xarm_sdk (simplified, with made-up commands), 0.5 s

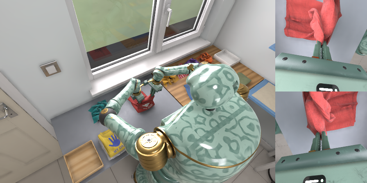R 460 -116 126, -8 21 -97, 100 3 -8, 6. L 457 6 125, -7 -20 -98, -100 -1 7, 5. Base. Camera -38 389 1049, 50 -36 -79, -54 -84 5
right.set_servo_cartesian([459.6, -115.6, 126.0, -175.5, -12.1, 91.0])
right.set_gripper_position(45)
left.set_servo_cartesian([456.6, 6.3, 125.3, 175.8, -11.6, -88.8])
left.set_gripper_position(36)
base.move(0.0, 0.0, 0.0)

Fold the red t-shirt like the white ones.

right.set_servo_cartesian([517.6, -111.4, 93.8, -174.3, -12.0, 90.8])
right.set_gripper_position(36)
left.set_servo_cartesian([514.9, 9.0, 93.1, 174.8, -11.6, -89.1])
left.set_gripper_position(0)
